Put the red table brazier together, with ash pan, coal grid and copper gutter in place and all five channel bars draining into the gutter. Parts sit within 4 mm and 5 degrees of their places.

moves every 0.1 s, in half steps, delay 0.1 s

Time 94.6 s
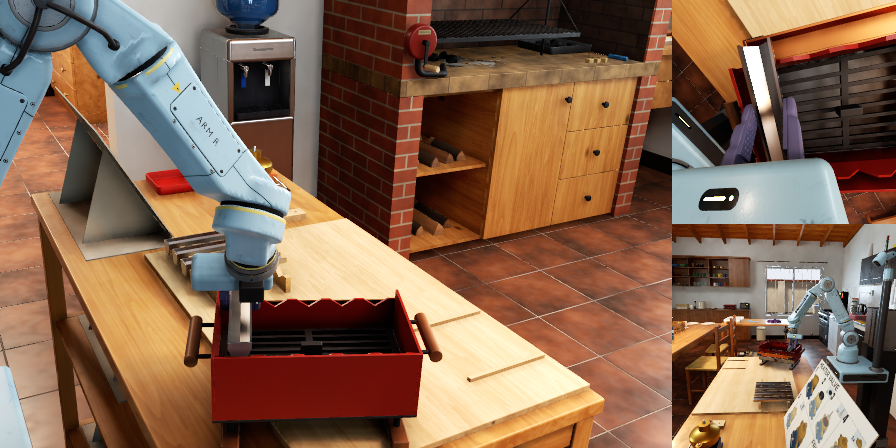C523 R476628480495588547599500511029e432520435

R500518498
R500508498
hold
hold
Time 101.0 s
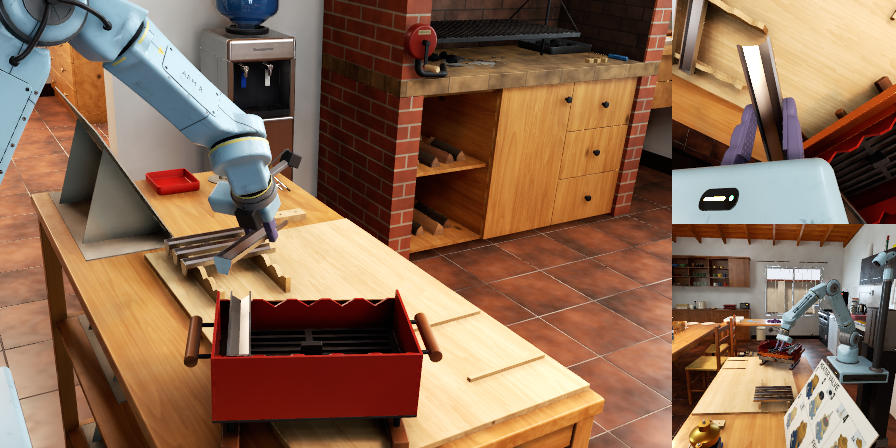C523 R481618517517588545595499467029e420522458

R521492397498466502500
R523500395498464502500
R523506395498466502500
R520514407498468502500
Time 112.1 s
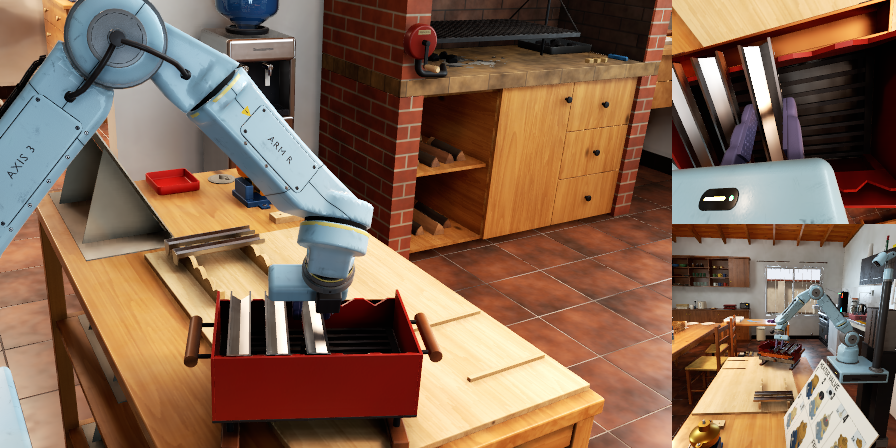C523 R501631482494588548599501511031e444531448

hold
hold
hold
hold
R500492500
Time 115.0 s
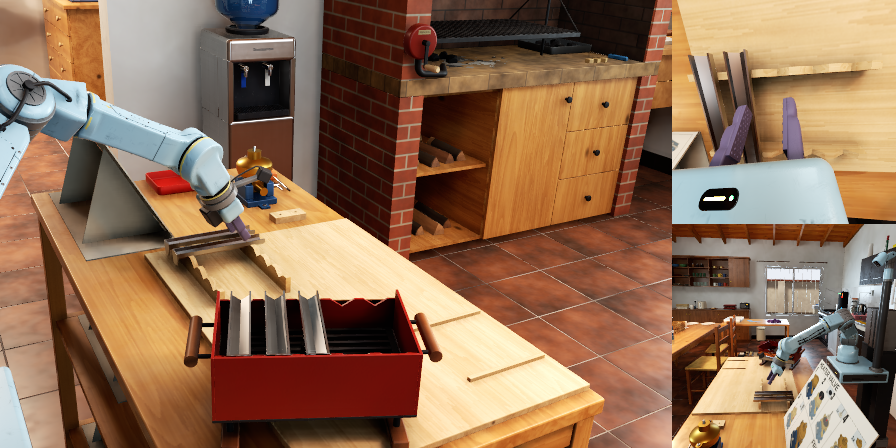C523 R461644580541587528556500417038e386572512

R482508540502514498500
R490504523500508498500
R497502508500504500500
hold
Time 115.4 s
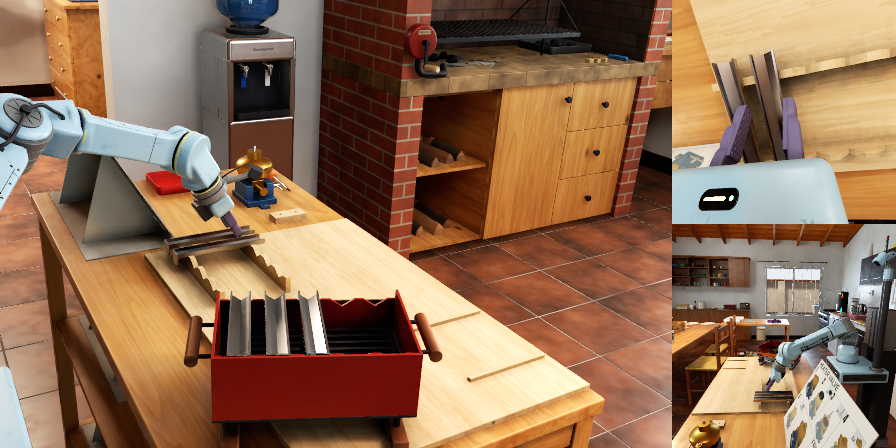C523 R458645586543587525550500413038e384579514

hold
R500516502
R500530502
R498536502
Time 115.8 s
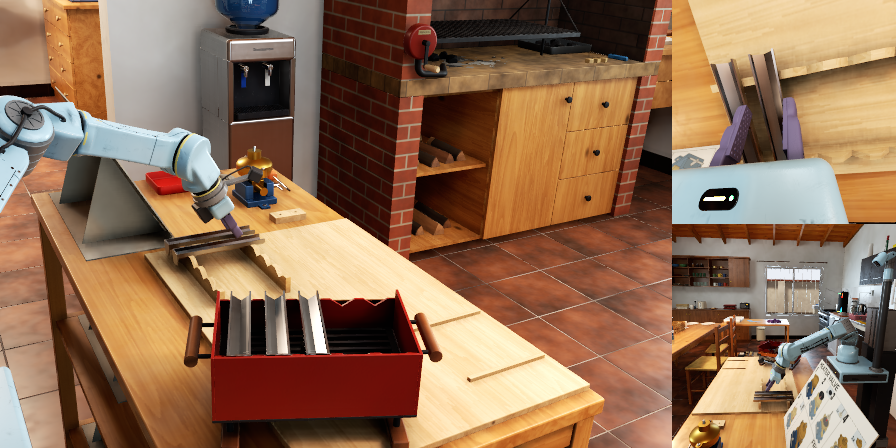C523 R458649586543587525550500413038e385580515

R498532504
R498526504500500502500
R498518502
hold
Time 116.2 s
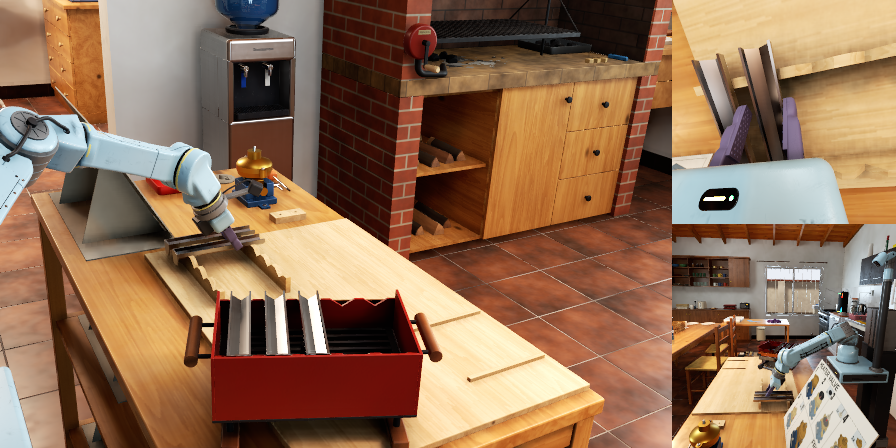C523 R458654587543587525549501413038e385584516

R498502502
R500500502500500500462
hold
hold
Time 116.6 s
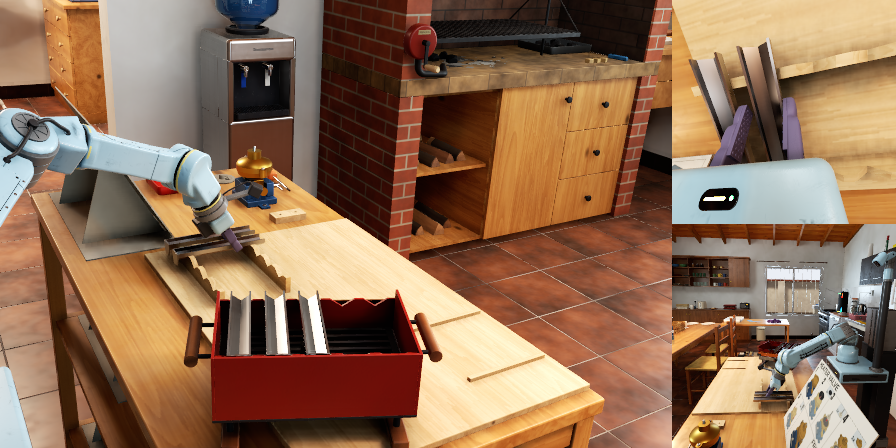C523 R458654587543587525549500413030e385584516

hold
hold
hold
hold
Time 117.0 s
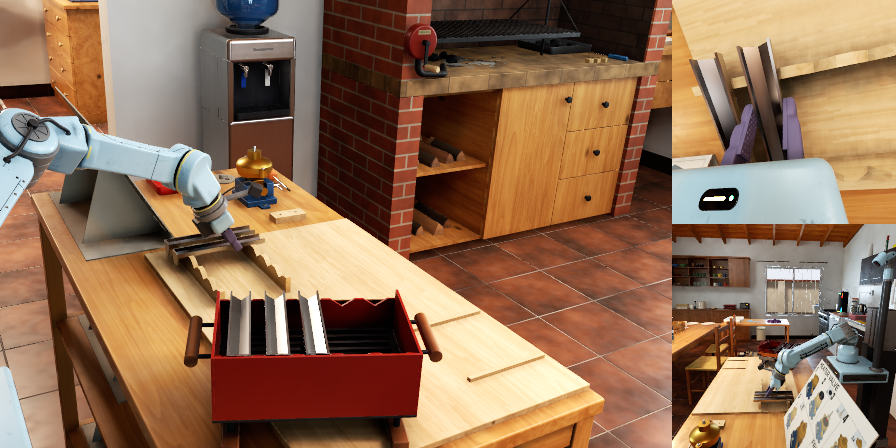C523 R458654587543587525549501413029e385584516

hold
hold
R500482500
R502466498
R505462487500496500500
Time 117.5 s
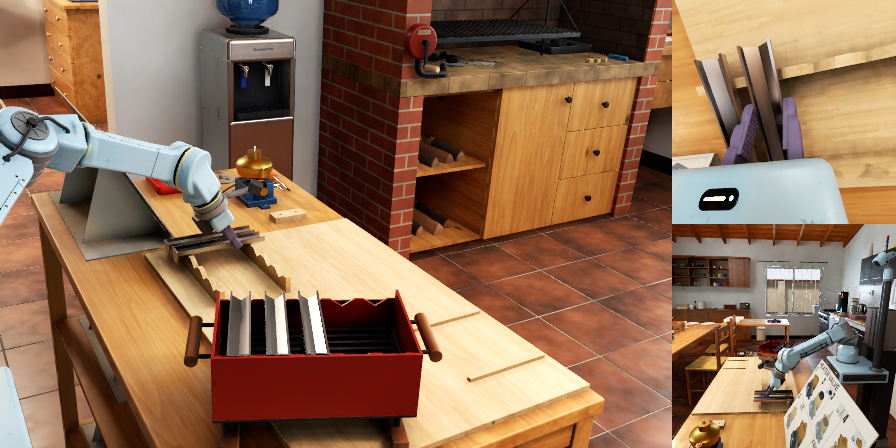C523 R458651587543587525549501413029e385582515

R513470476500492500500
R527466455500486502500
R539460433498478502500
R546454421498472502500
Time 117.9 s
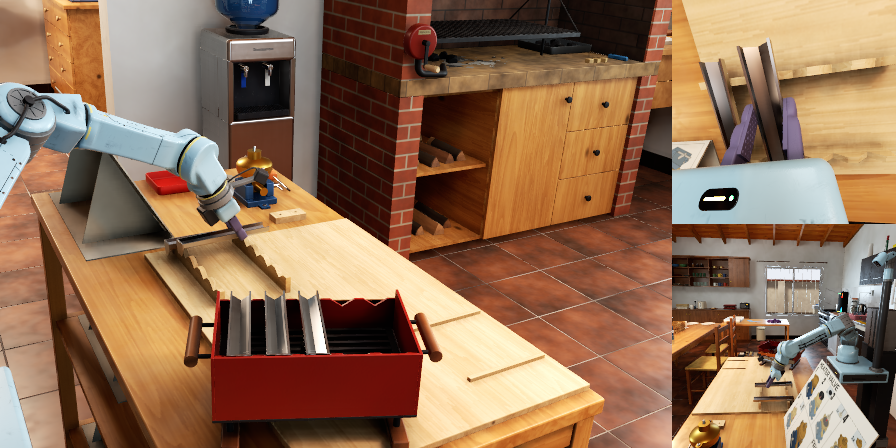C523 R464643577539587529559501419029e388569511

R547454418498470502500
R551454414500470500500
R553458414500468500500
R553460416498466502500
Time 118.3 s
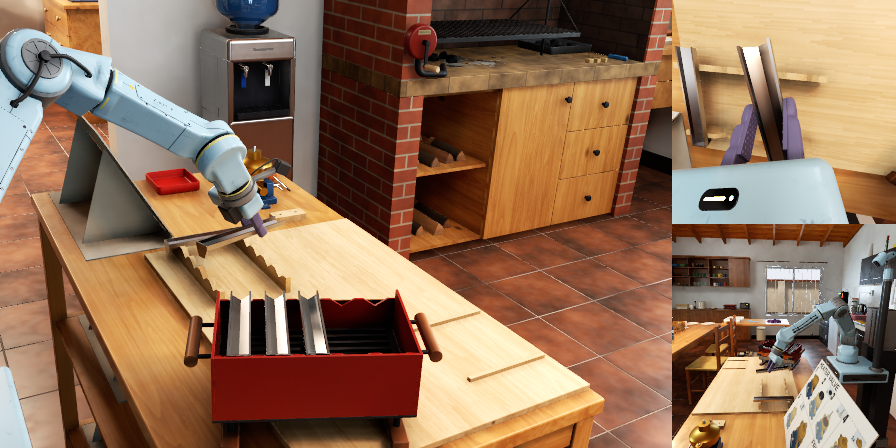C523 R475633559531587538576500435029e402548497

R553462414498468502500
R553466412498468500500
R552470410498466500500
R554474407498466502500
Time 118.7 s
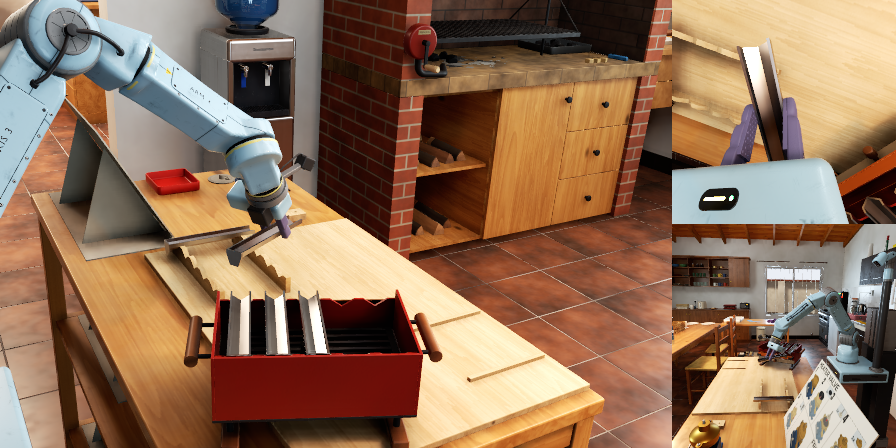C523 R487626540521588543590500457029e418536481

R552476408498468502500
R550480406498470500500
R548486406498470500500
R549488402500470502500
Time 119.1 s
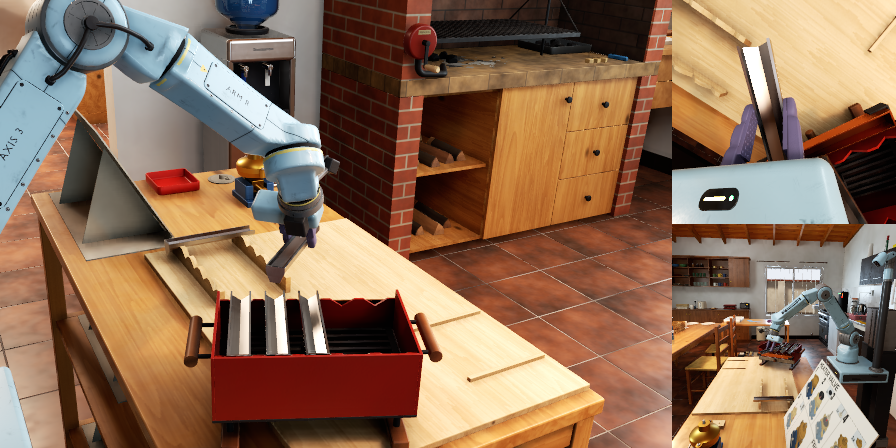C523 R498621519510588546598500479029e429532468

R549492400500472502500
R545496400498474500500
R541498401498476500500
R536502409498480500500
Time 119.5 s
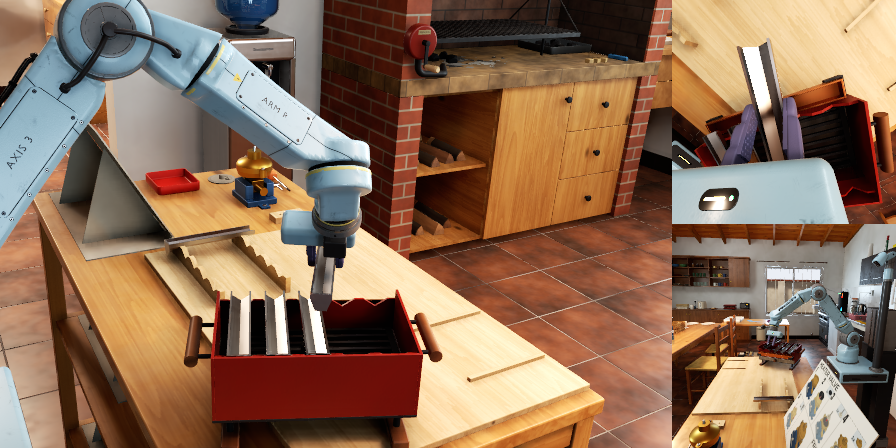C523 R508620497500588547600500500029e440532457

R531502418498482500500
R522504443498488500500
R514502464500494500500
R506500483500496500500
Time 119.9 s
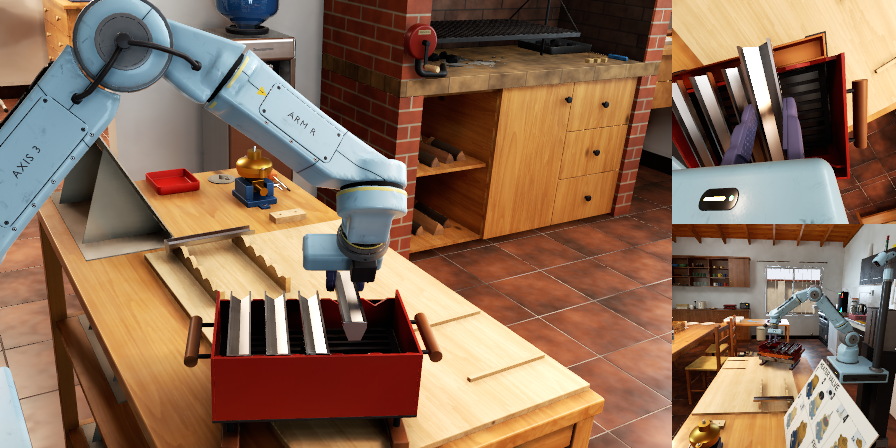C523 R513620484496588547600500509029e446533451

hold
hold
R500500502
hold
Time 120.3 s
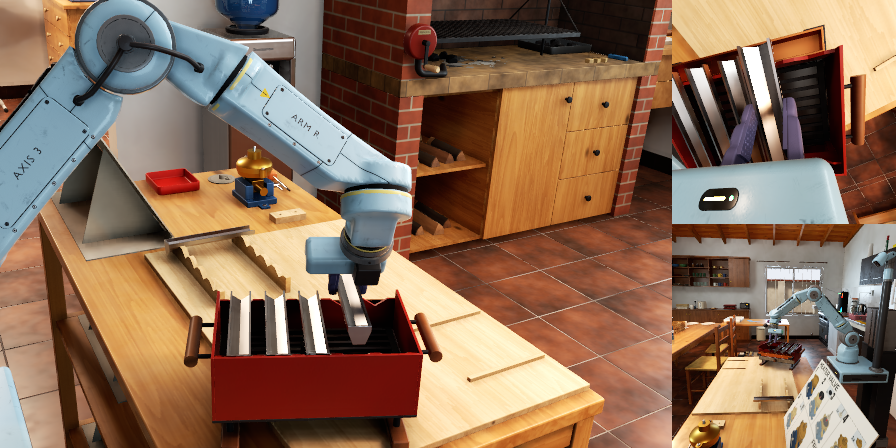C523 R513620483495588546599500510029e446534451

hold
R500514502500502500500
R500530502
R500540502
R500538500
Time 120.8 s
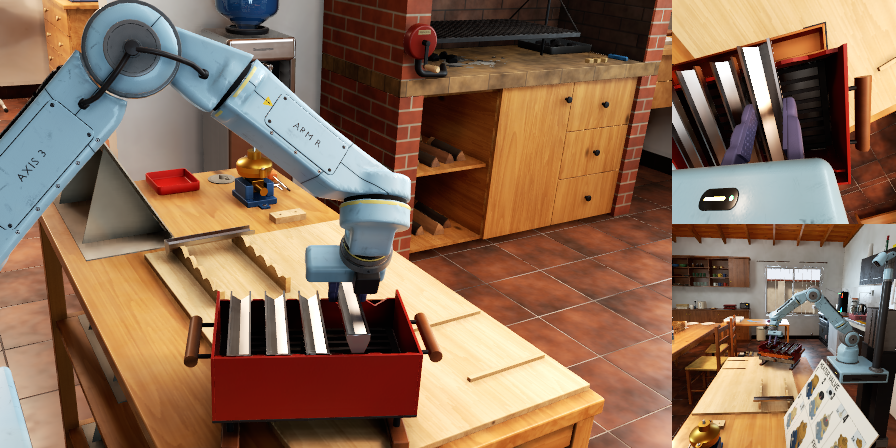C523 R514626484495588547600500510029e448536452

R500528500
R500518500
R500508498
R500502498
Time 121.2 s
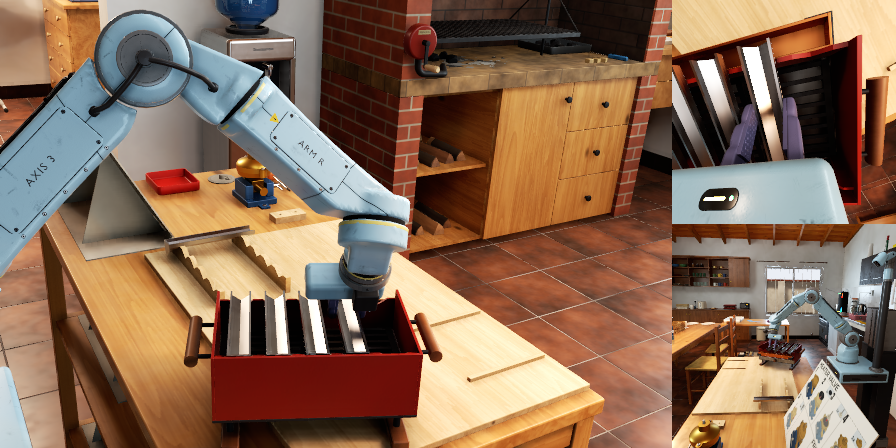C523 R513631484495588547600500510029e450538453

hold
hold
R500502500500500500510
R500502500500500500505
hold
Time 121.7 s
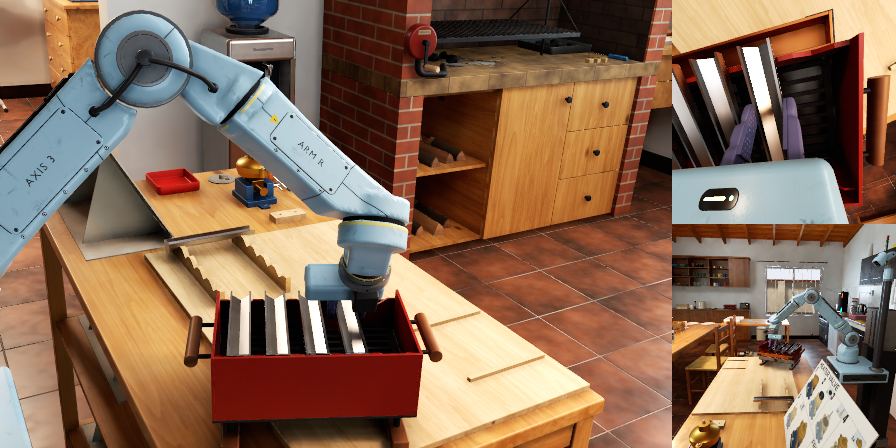C523 R513631483495588547600500509034e450538453

hold
R500490500
R502478500
R502470502
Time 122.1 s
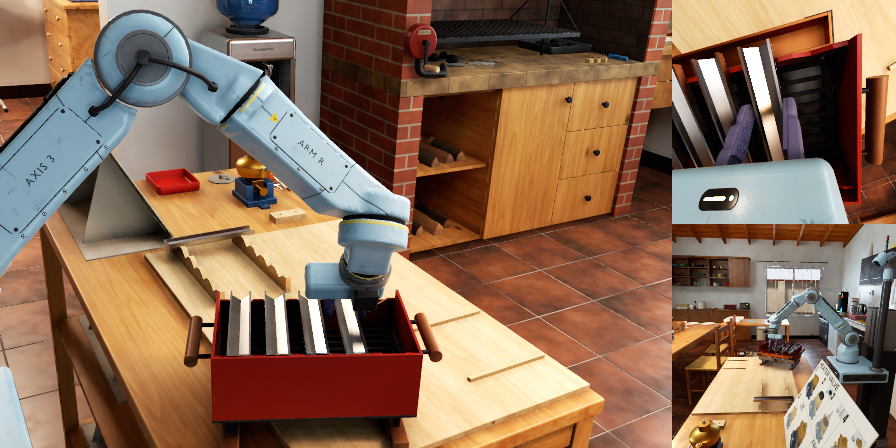C523 R514628483495588547600500510034e449537452

R497472508
R485480526500504500500
R471488549500508500500
R460498573500514500500
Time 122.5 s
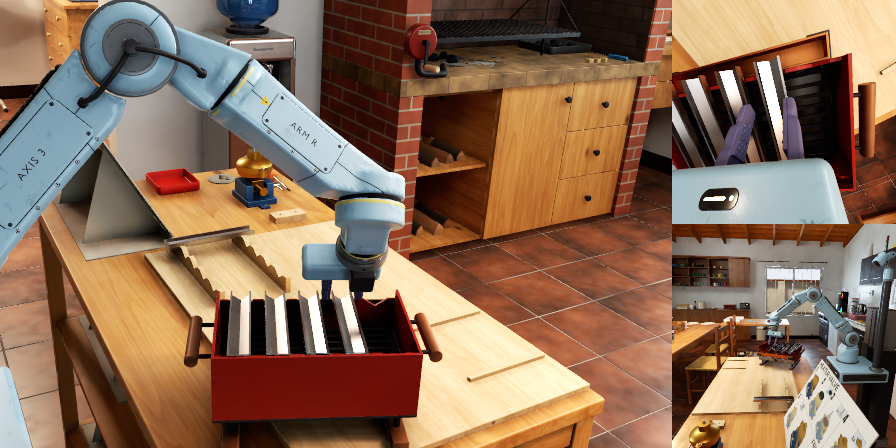C523 R510624489497588547600500506034e445534454

R451506588500520500500
R448512592500524500504
R446516595502526500500
R448518592502526500500
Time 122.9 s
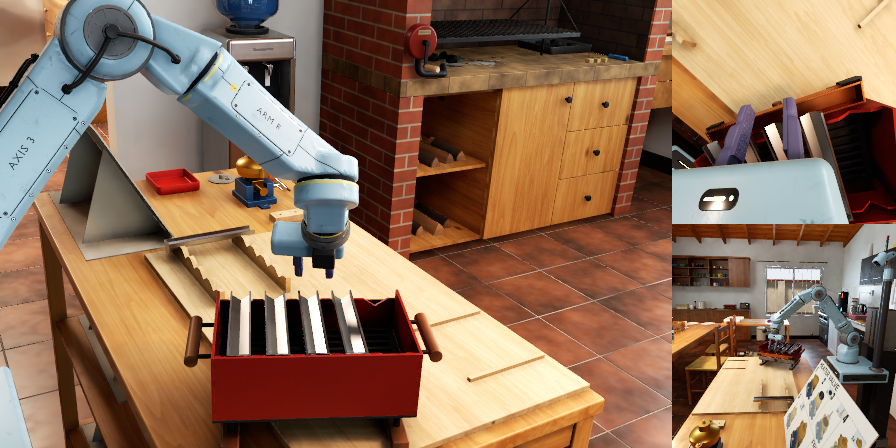C523 R499626510505588547599500489038e435532463

R448518590500526500500
R448520594500528498500
R448520594502528498500
R448520592502528500500
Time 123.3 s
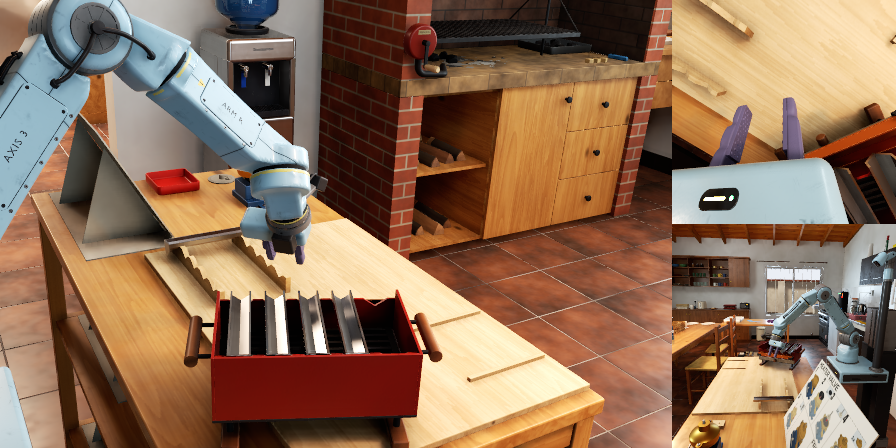C523 R487631530515588545595500468038e425534475

R448520590502530500500
R448522592502530498500
R448522590500530498500
R448522592500530500500
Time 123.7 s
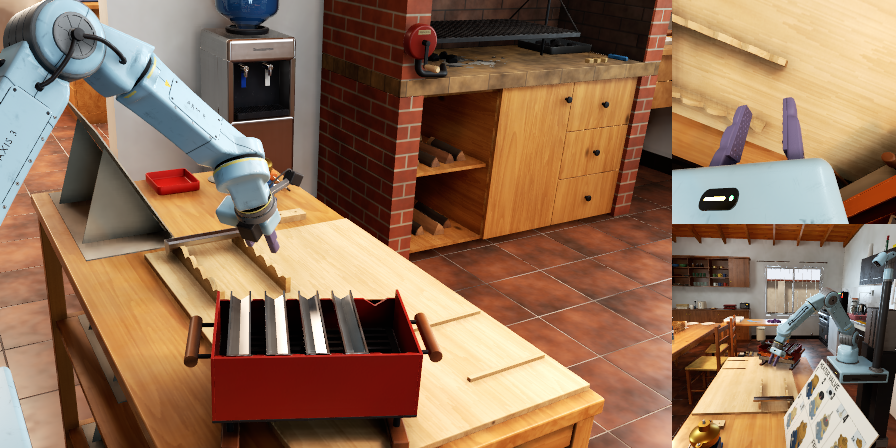C523 R476636550525588541585500447038e410542490

R448520592502528500500
R448520592502530498500
R446520593502530498500
R448520592502528500500
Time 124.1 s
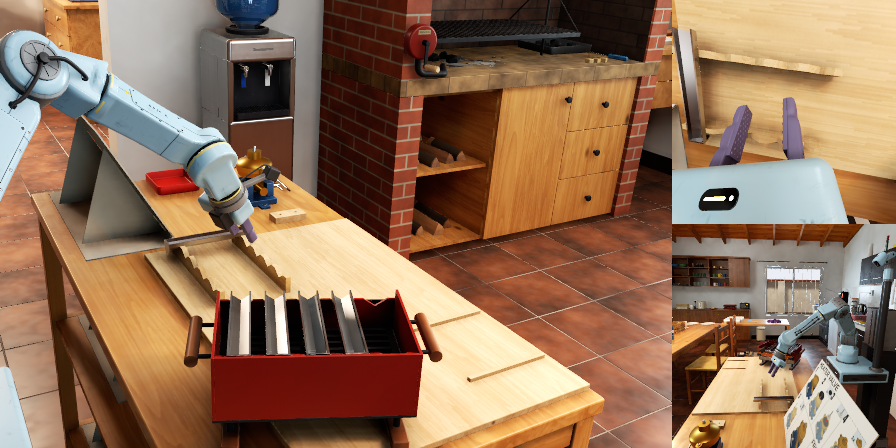C523 R464640570534587535571500430038e392558505

R450520592502530500500
R449520588502528498500
R452516580500524498500
R464512560500520500500
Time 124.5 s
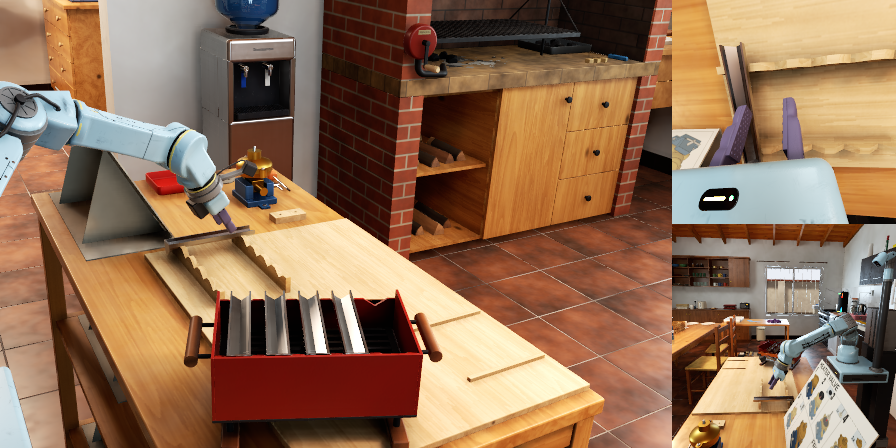C523 R453644589541587527555500417038e382578514

R476508541502514500500
R487502524502508500500
hold
hold
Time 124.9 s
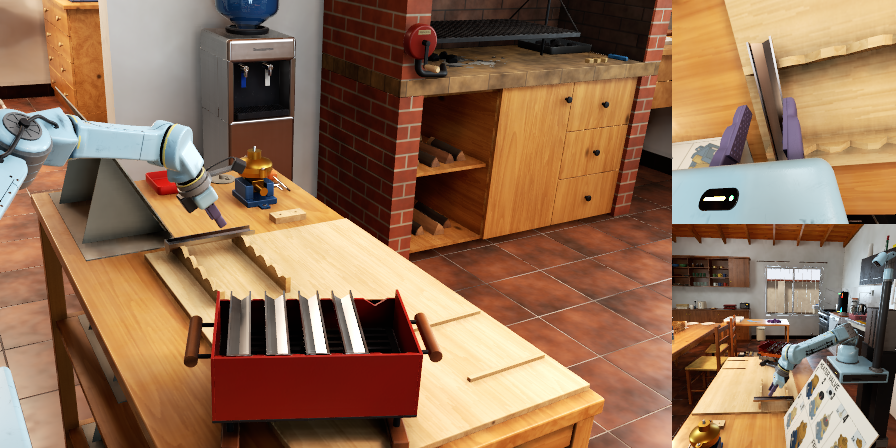C523 R449645595543587525549500413038e383585516

R500500500
hold
R500510500
R498524500
R498534502
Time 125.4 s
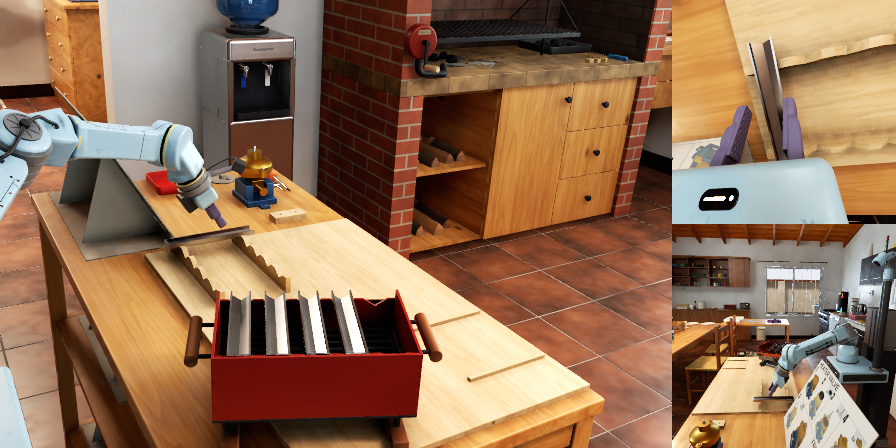C523 R449647595543587525549501413038e383586516

R498536502
R498528502
R498522502500498498500
R498512502
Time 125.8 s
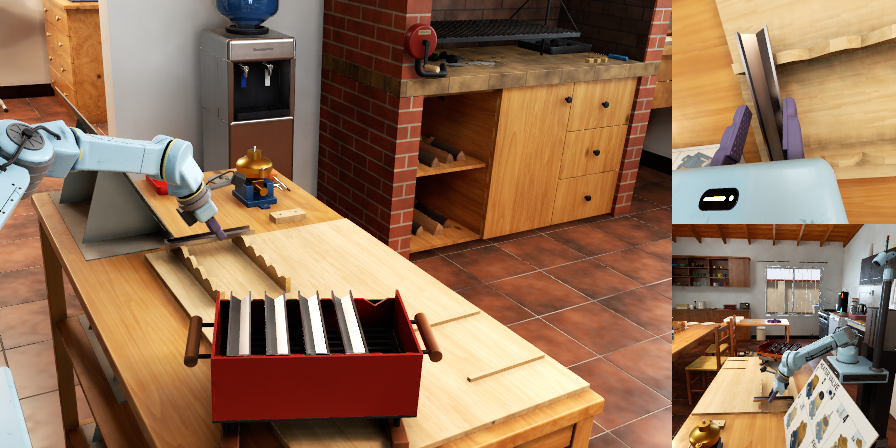C523 R449654596543587525550500413038e382590517

R500504502500500500500
hold
R500500500
R498500500500500500462
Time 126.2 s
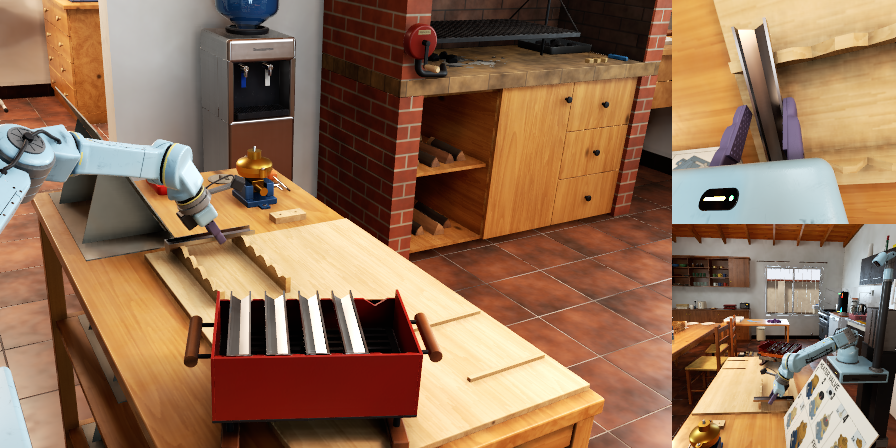C523 R449655596543587525550500413038e383591517

hold
hold
hold
R500500500
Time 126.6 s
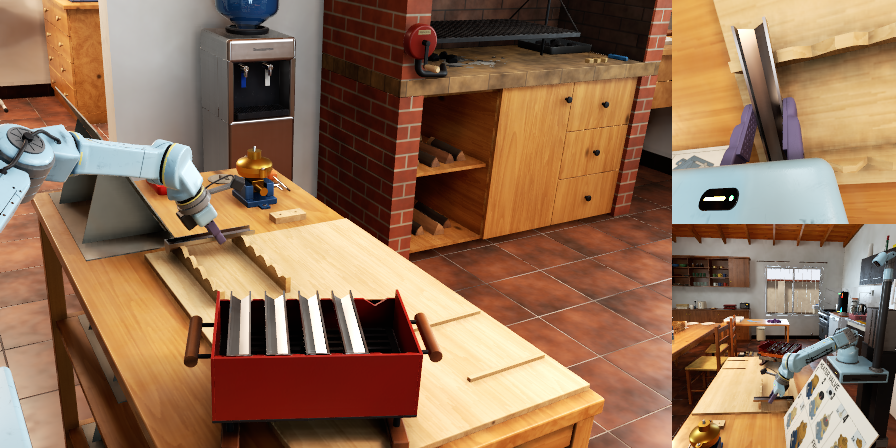C523 R449655596543587525550500413029e382591517

hold
hold
hold
R500482500
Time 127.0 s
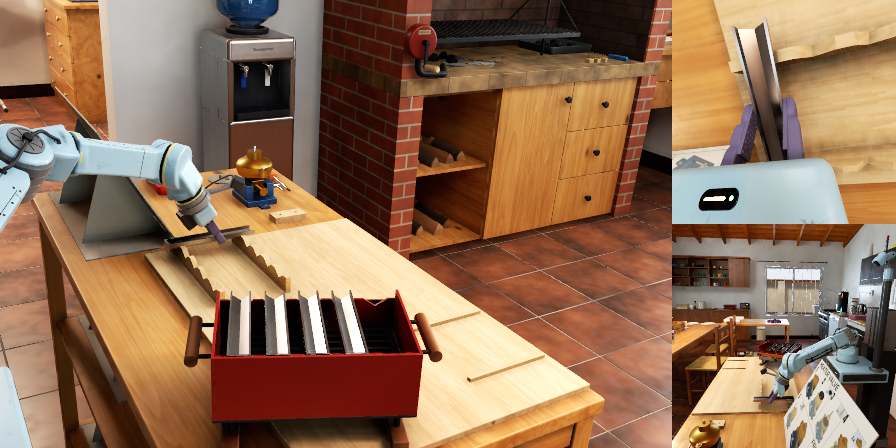C523 R449655596543587525550500413029e382591517

R502466498
R507464489
R515474476500498500500
R529474455500494500500
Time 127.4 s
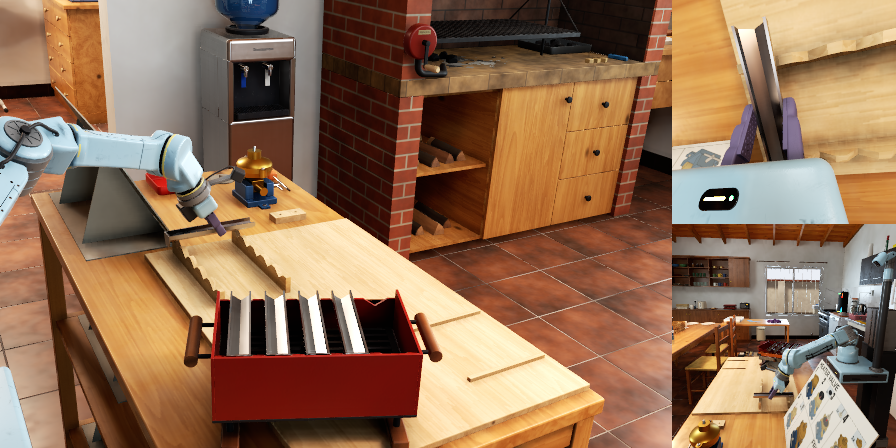C523 R450649594543587525550500414029e382585516

R543468435500488500500
R554464422500484502500
R557464417498482502500
R555464417498478500500
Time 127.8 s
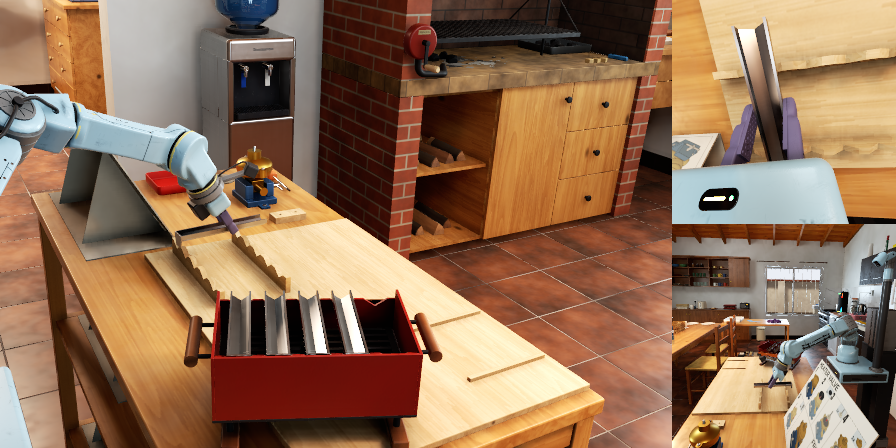C523 R460642580540587530559501419029e385568510

R555466417498476500500
R555466417498476502500e570414444
R555468417500476502500
R555468417500476500500
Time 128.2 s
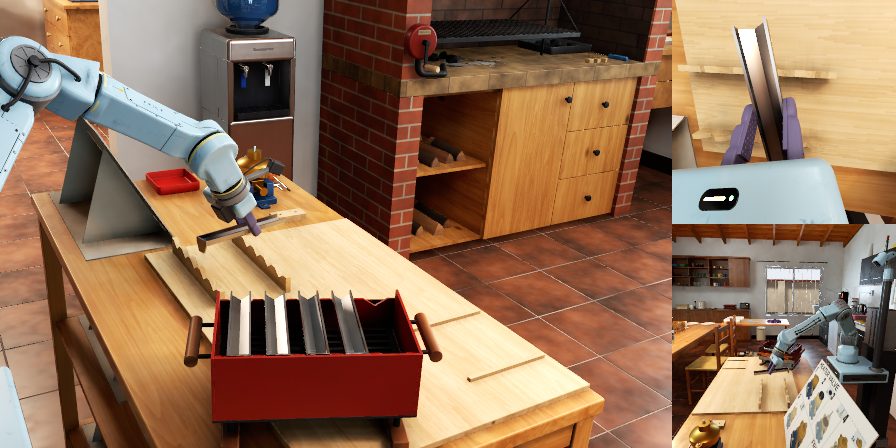C523 R472634562534587536572500431029e400549498

R557470415498474500500
R557470415498474502500
R557472415500474502500
R555474415498472500500
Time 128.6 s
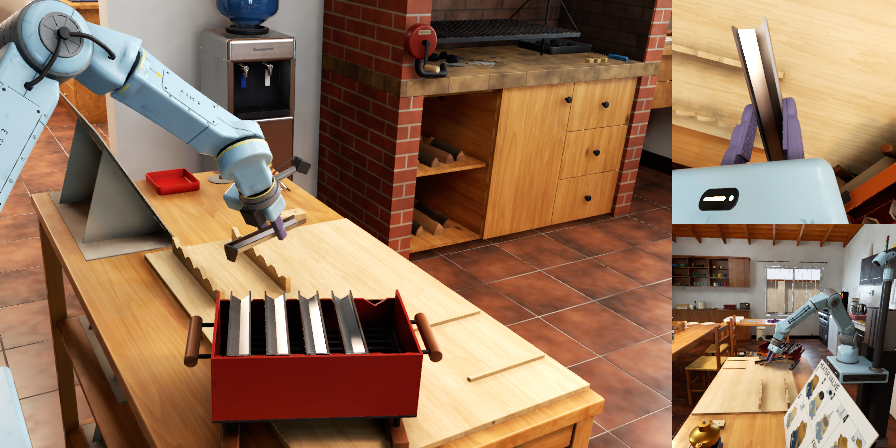C523 R485628543526587541584500446029e415537483

R557476415498472500500
R557478413498474502500
R557478413500474502500
R557480413500472500500
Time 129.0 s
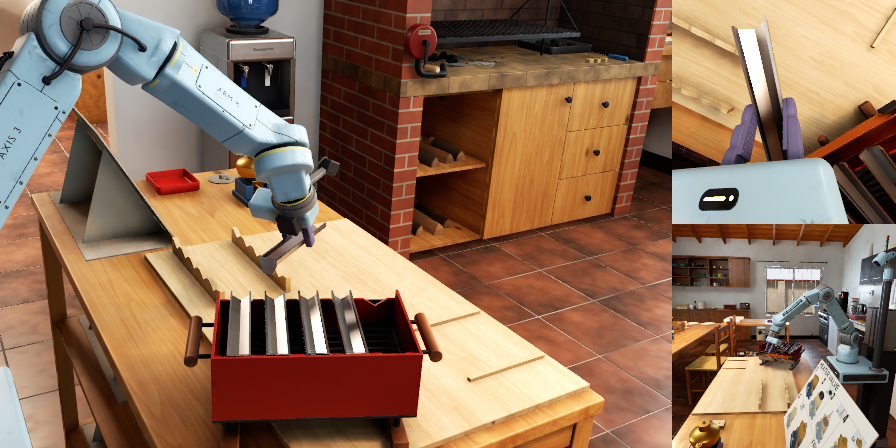C523 R497622524517588545594500465029e428533470

R559484413498472500500
R559488413498474502500
R559492413500474502500
R559496411500474500500
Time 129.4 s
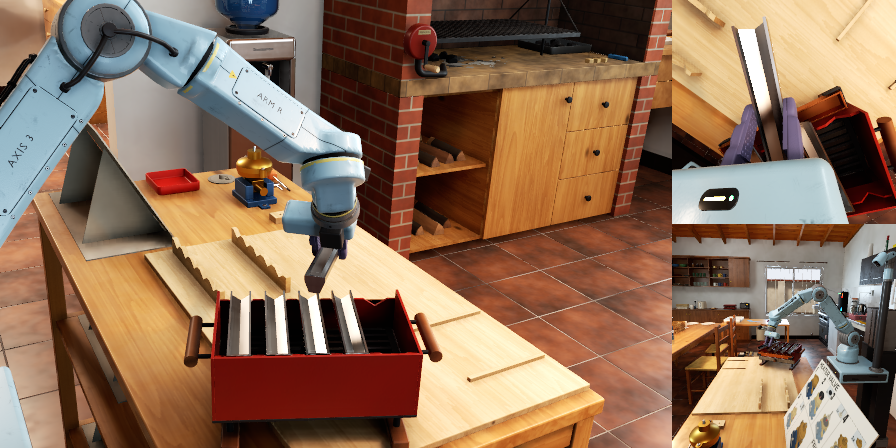C523 R510619505507588547599500485029e440534460

R557500411498474500500
R551504420498476500500
R545508431500480500500
R531508452500486500500
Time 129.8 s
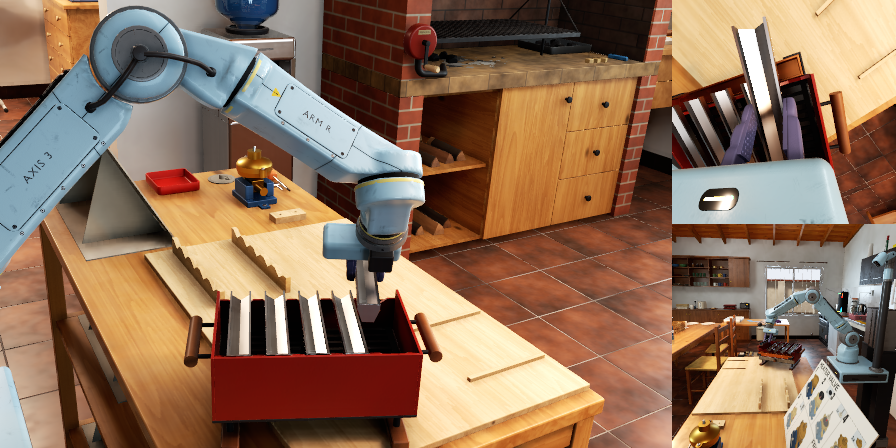C523 R522619487498588548600500504029e452539451

R519506470498492500500
R509504487498496500500
hold
hold
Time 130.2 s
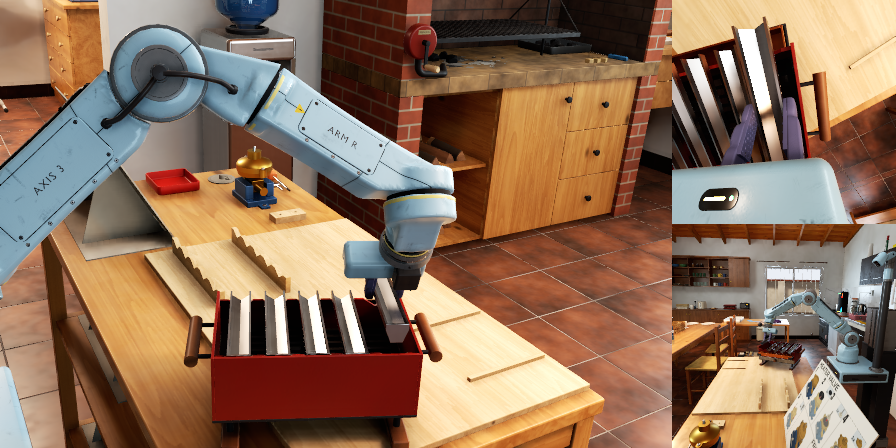C523 R526621481495588547599500510029e455541450

hold
hold
R500514502502500500500
R500530502502500498500
R500538502
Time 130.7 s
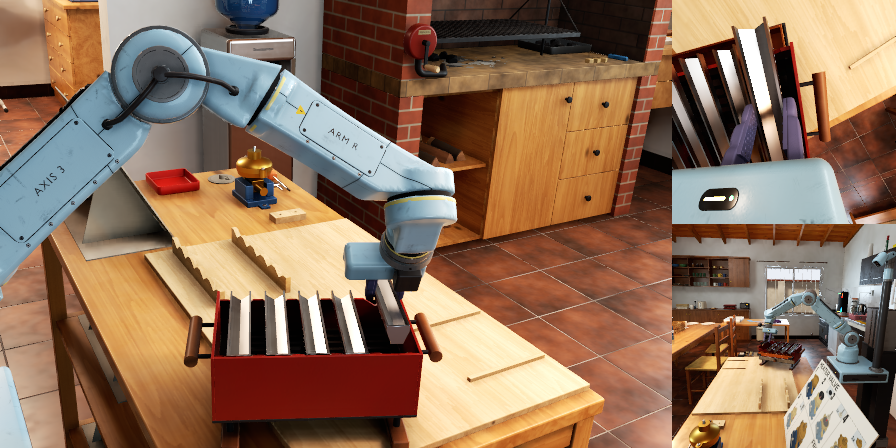C523 R526623481495588547599500510029e456542450

R498536502
R500528500
R500518500
R500508500
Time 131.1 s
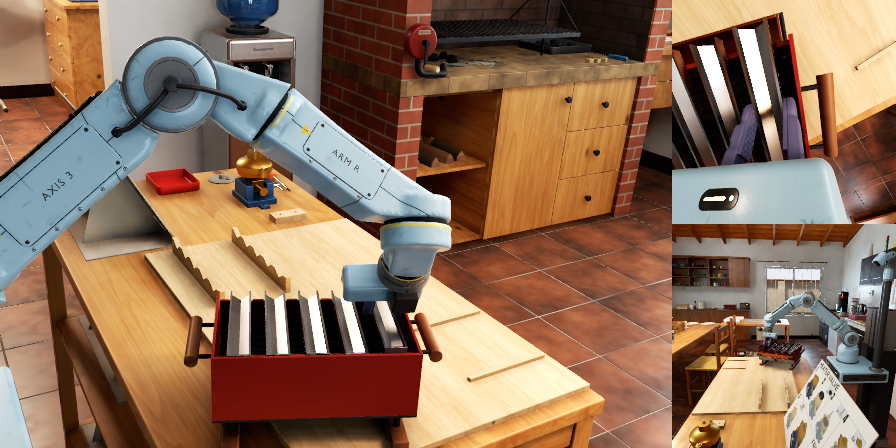C523 R526630481496588547599499510029e458544451

hold
hold
R500500500502500500510
R500500500500500500505
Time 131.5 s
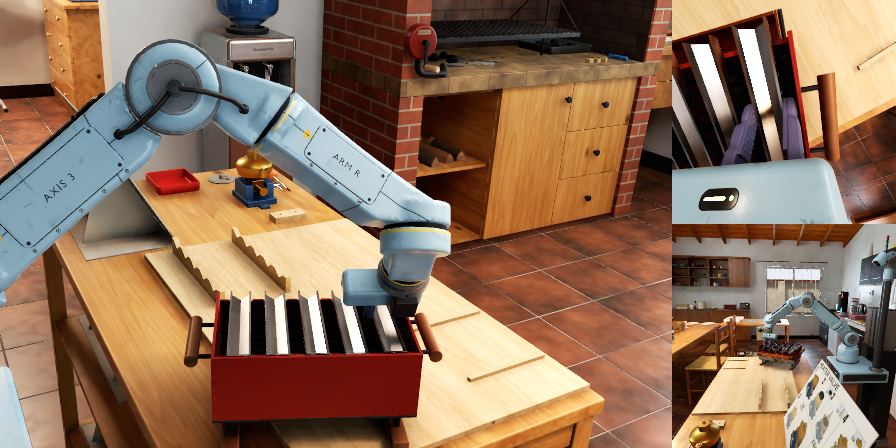C523 R526631481496588548599499510029e458544451

R500500500500500500500
hold
R500498498
R502488498
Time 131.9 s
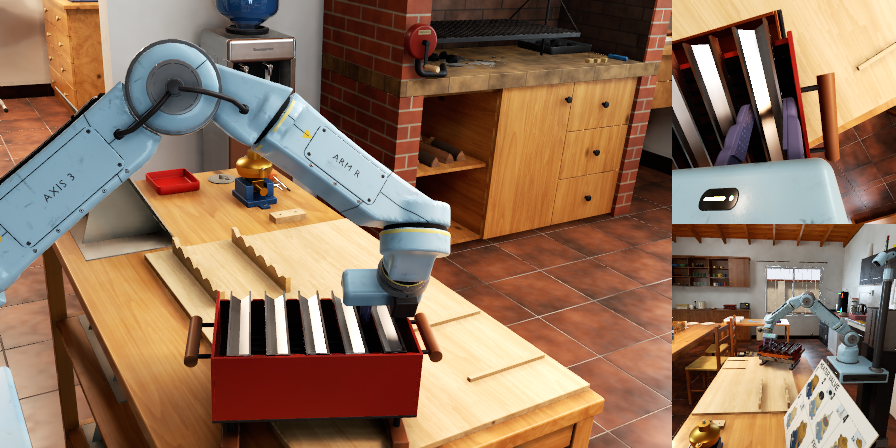C523 R526630481496588548599499510034e458544451

R502476500498500500500
R500466500
R494458499
R483444492
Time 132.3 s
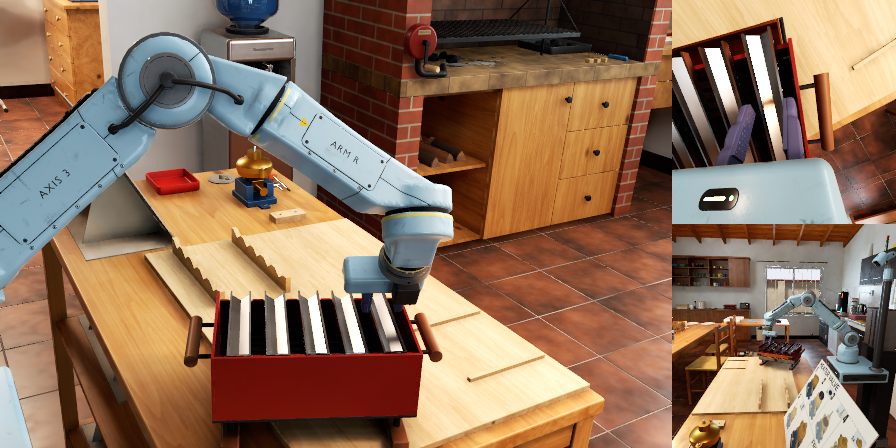C523 R526623481496588547599499510034e456541450

R470434485
R453436479
R441442474
R439452473
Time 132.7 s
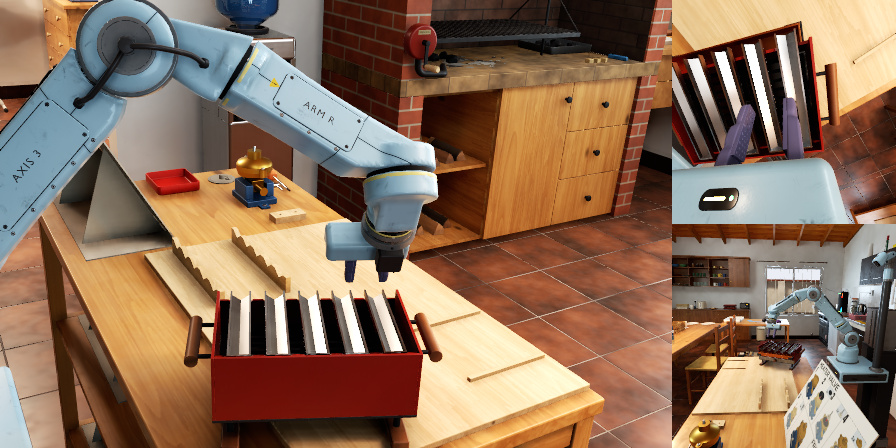C523 R516610477496588547599499510034e444530446

R447462476502500500538
R462476484
R477486490
R489494495
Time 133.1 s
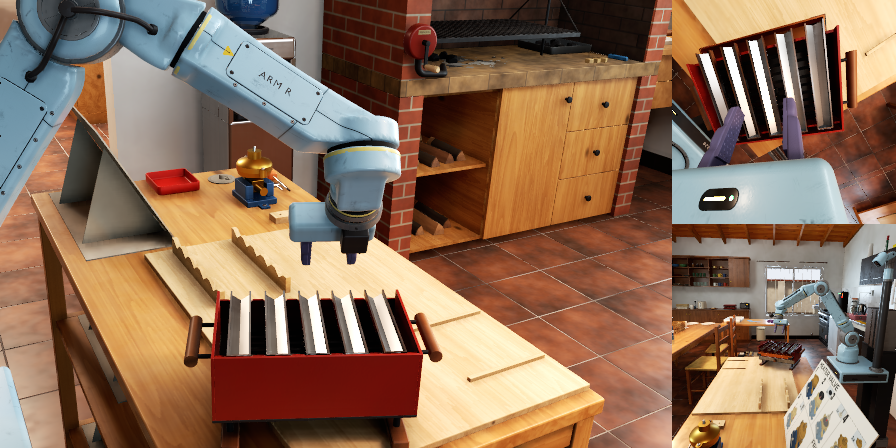C523 R508604473497588548600499510061e436524442

hold
R500500500
hold
hold
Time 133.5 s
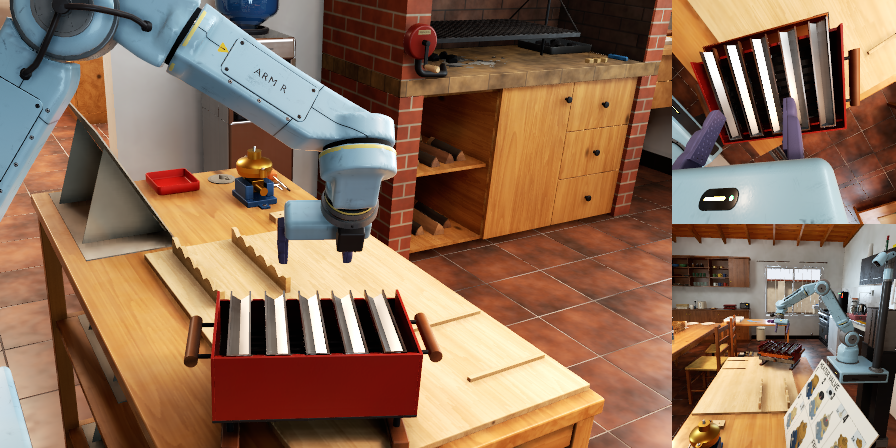C523 R507603472496588548599499510072e435523442

hold
hold
hold
hold
